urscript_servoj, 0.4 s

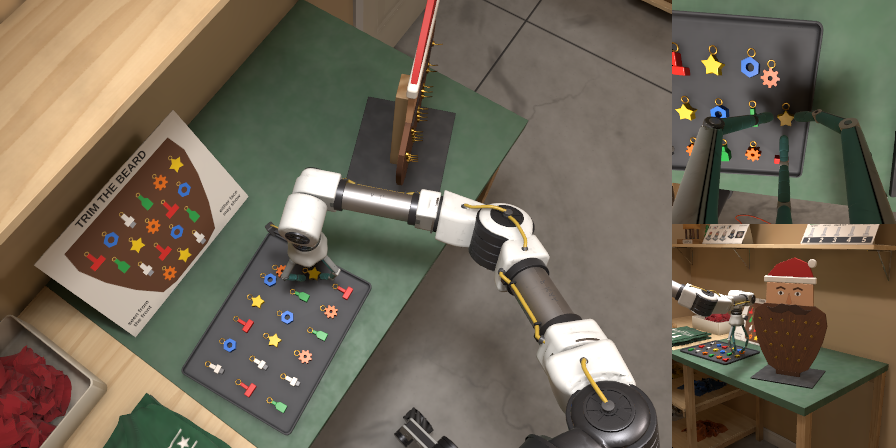R joints 59 29 -65 70 -118 88 -48, 598 -131 42, 0 1 -100, -12 -99 -1, 37, tips 0 -25 199, 21 12 200, -21 12 200. Torso joints 500. Base. Camera 195 87 1415, 31 -23 -93, -66 -75 -3
servoj([1.0310, 0.5138, -1.1363, 1.2229, -2.0510, 1.5387, -0.8421])
rq_move(201)
set_thumb([0.000, -0.025, 0.199])
set_index([0.021, 0.012, 0.200])
set_middle([-0.021, 0.012, 0.200])
set_torso([0.500])
set_base([0.000, 0.000, 0.0000])

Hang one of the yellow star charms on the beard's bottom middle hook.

servoj([1.0135, 0.4996, -1.1485, 1.1807, -2.0675, 1.5034, -0.8606])
rq_move(200)
set_thumb([0.000, -0.026, 0.200])
set_index([0.022, 0.012, 0.200])
set_middle([-0.022, 0.012, 0.200])
